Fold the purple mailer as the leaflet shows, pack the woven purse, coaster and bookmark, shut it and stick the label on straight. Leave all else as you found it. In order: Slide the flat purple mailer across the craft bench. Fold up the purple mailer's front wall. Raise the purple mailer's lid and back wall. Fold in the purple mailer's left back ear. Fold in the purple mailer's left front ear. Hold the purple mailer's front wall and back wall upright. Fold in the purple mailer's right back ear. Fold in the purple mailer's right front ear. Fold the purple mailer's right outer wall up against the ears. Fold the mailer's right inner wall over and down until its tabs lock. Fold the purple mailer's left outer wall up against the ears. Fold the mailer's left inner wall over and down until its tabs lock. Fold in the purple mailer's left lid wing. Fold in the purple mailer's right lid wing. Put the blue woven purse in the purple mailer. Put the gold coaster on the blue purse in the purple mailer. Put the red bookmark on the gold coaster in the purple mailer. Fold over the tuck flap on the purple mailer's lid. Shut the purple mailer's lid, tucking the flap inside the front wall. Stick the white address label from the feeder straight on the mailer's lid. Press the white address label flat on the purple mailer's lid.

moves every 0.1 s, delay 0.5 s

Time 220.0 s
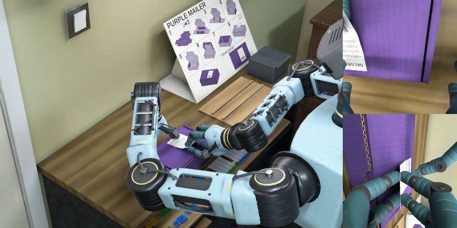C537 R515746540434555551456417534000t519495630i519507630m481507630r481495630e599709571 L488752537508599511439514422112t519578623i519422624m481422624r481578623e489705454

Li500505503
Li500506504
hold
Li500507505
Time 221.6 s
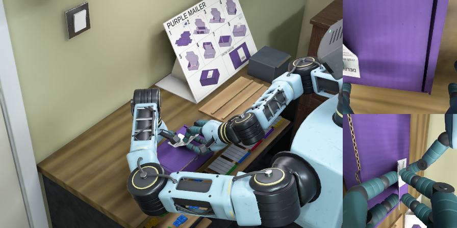C537 R514743541436559550454419536003t518491630i519510631m481510630r481492630e599707572 L489754537510599513439516422112t519578623i519420623m481422624r481578623e489706453

R516499488 Li500512506
R513499490t500502501i500495499m500494499r500503501 Lm500499499
Rt500510501i500489498m500489498r500515501 Li500513507m500499500
Rt500515501i500484497m500484497r500522501 Li500513507
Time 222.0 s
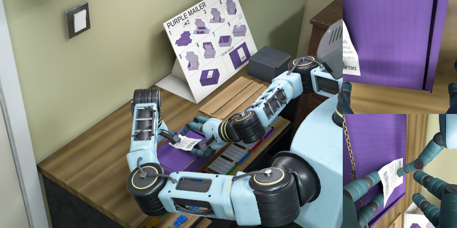C537 R515742540436558550454419536053t518461630i519530631m481530631r481463630e599707572 L489754537510599513439516423112t519578623i519420622m481423624r481578623e489706453

Rt500512500 Li500514507
Rt500510499i500491498m500491498r500511499
Rt500506500i500495500m500495500r500505500
Ri500499501m500499501r500500501 L499501499i500515507
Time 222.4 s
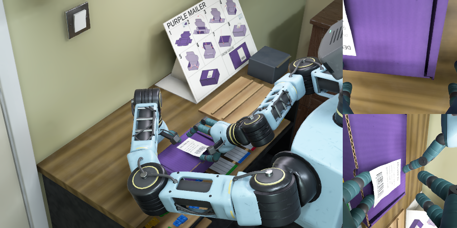C537 R520741537436558550454419536054t519459630i519529630m481528631r481460630e599708572 L489754537510599513439516423112t519578623i519420622m481422624r481578623e489706453

Ri500501502 L499491500498502502500
L498481502498506502500i500515507
Rm500501501 L497478506498515502500i500513506
Rt500500501 L496480509499524502500i500503502
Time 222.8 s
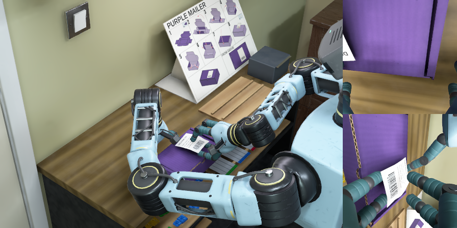C537 R520741537436558550454419536027t519473630i519516628m481515628r481477630e599708571 L489754537510599513439516423112t519578623i519420623m481422624r481578623e489706453

R501500500m500501501r501500500 L496485512499532501500i500492496
R500500500r501500500 L497490513500537500500i500489495
R499500501i500501501r501500500 L501494513500539500500i500490495
R499500501r501499500 L506497511500539500500
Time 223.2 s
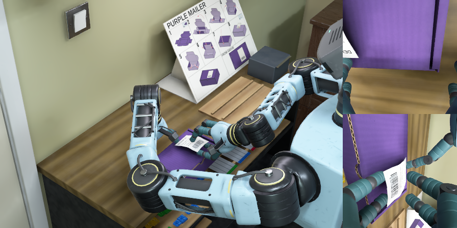C537 R520742537436559550454419536027t519474630i519517630m481516630r481476631e599708571 L488750537510599511433515427112t519578623i519433629m481422624r481578623e489704455

R499499501 L511500511500538501500
L512501511500536501500
L511504508500526500500
Rt500499500 L508508504500516500500e507499509
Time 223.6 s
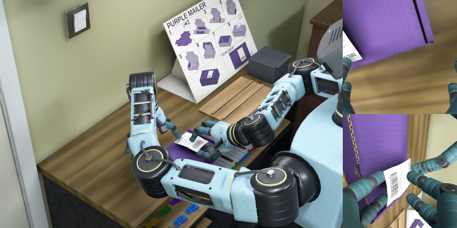C537 R519742537436559550454419536027t519474631i519517630m481517630r481476631e599708571 L487746542513599506410514460112t519578623i519425625m481422624r481578623e492700463

L505513500e503503502
L503518498e501505500
L502519498
L501519499
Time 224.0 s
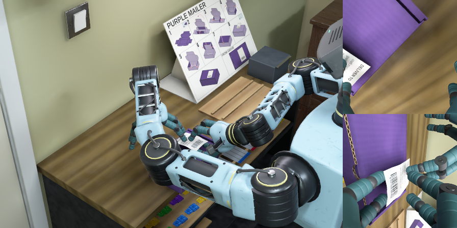C537 R519742537436559550454419536028t519474631i519518631m481517631r481475631e599708571 L490747545513599500401513500112t519578623i519423624m481422624r481578623e496698470

L501515499
Rm500501500 L501513499
Lm500504502
Li500505503m500507503
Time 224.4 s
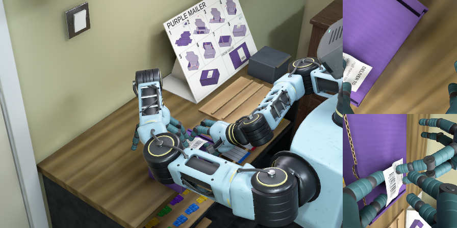C537 R519742537436559550454419536029t519473631i519518631m481517631r481475631e599708572 L491752546513599499401513506112t519578623i519422624m481422624r481578623e497700470

Li500507504m500508504
Li500508505m500510505
Li500509505m500510506
Li500509505m500511506
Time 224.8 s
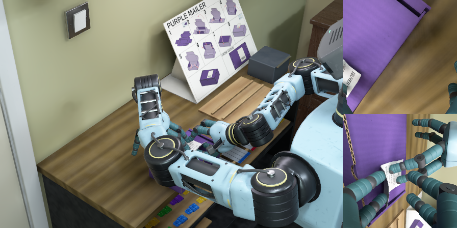C537 R519742537436558550454419536029t519473631i519518631m481518631r481473631e599708572 L491755545516599499401516506112t519578623i519417621m481416620r481578623e497701471

Li500510506m500512507
Lm500513507
R502499499i500502500m500501501r500502500 Li500511507m500514508
R504499498t500497500i500508500m500508501r500497500 Li500512507m500515508
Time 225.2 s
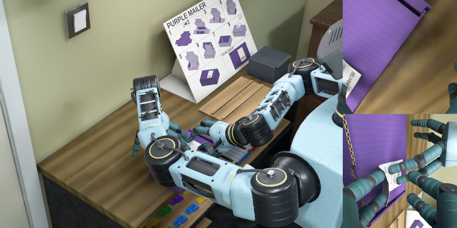C537 R519742537436558550454419536030t519472631i519518631m481518631r481472631e599708572 L491755545517599499402517506112t519578623i519418621m481417620r481578623e497701471

R506499496t500493500i500515500m500515500r500492500e499496501 Li500512507m500515508
R508498494t500492500i500515500m500516500r500491500e499498500 Lm500515508
R509497493i500511500e499499500 Li500512506m500516508
R508498494e499501499 Li500513507m500516509
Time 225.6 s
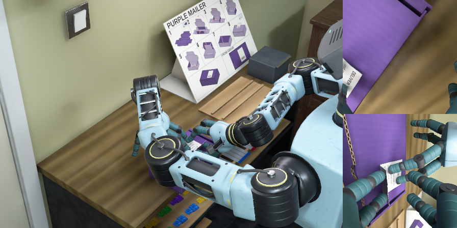C537 R519741537436558550454419536029t519473631i519518631m481518631r481474631e599708572 L492755545517599499402517506112t519578623i519419622m481418621r481578623e497701471

R506498496 L499507500m500517509
Li500513507m500517509
Li500513507m500518509
hold
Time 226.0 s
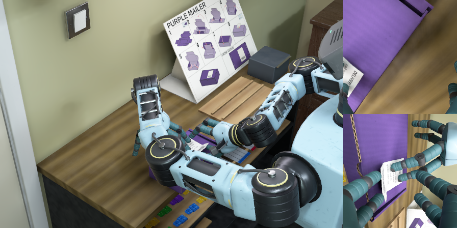C537 R522741535436558550454419536051t519465631i519533631m481533631r481466631e599707572 L492755545517598499402517506112t519578623i519420623m481419622r481578623e498701471

Li500514506m500519508
hold
Li500514506m500519508
Lm500519508
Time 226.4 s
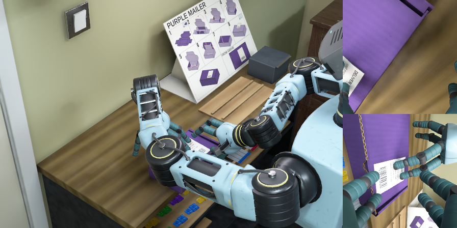C537 R523740534436558550454419536054t519465631i519535631m481535631r481465631e599707572 L492755545518598499402518506112t519578623i519421623m481420623r481578623e498701471

R499501500
R498501501
Lm500519508
Li500513507m500519509
Lm500520509
hold
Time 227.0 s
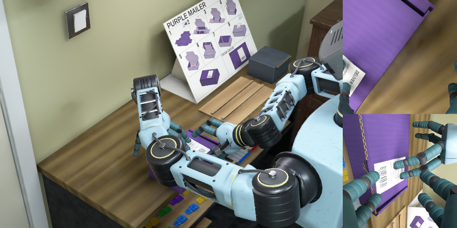C537 R523740534436558550454419536054t519465631i519535631m481535631r481465631e598707571 L492755545518598499402518507112t519578623i519422623m481421623r481578623e498701471

Li500514507
R502499501
R513490508498500498500 Lm500521509
R523481517496500495500
R527476531494500492500 L498504500
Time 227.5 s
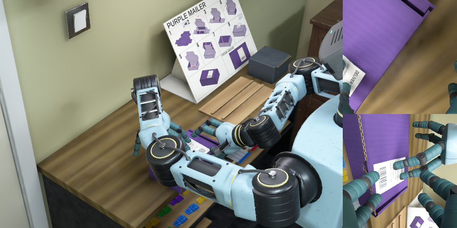C537 R523741535436558550454419536054t519465631i519535631m481535631r481465631e598707571 L492755545518598499402518507112t519578623i519421624m481421623r481578623e498701471

R524476542493500491500e547478523 L498500500
R518478551493501490500e550476521 L499492500500501506500i500514506m500521509
R514480555492501489500e549477516 L501485500500504505500
R512482558492501489500e546479511 L509485499500509504500i500509503
R512484559492500489500 L517490497500514503500i500501500m500509503
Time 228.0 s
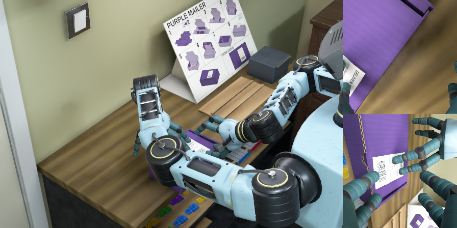C537 R528737538438562548451422538054t519465631i519535631m481535631r481465631e606705576 L492755545518598499402518507112t519578623i519422624m481421623r481578623e498701471

R511486559492500490500 L522498496500516502500i500491496m500497499
R509488556492500491500 L520506495500514501500i500488495m500485494
R506491542494500493500 L512512496500509500500m500483493
R503495526 L503515498i500494497m500487494
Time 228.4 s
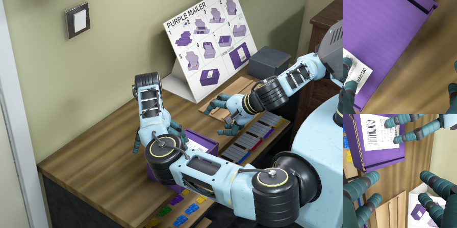C537 R534730555447573542442432545054t519465631i519535631m481535631r481465631e623697582 L492752546515599499402515509112t519578623i519433629m481435630r481578623e497699471

L499512499m500493496
L498508500m500496498
L500506499
hold
